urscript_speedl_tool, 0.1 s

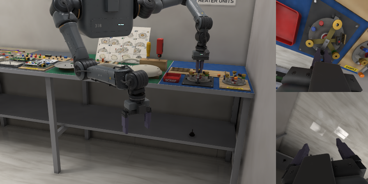R 4 534 1059, 0 100 0, -86 0 -50, 94. L 386 452 1684, 0 100 0, 100 0 -1, 13. Base. Camera 531, 1 34 94, 100 -2 0

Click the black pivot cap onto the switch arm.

speedl(in_tool([0.000, 0.000, 0.000, 0.00, 0.00, 0.00]), a=5) # right
rq_move(0) # right
speedl(in_tool([0.004, 0.000, 0.023, 0.00, 0.00, 0.00]), a=5) # left
rq_move(235) # left
set_base([0.000, 0.000, 0.00])
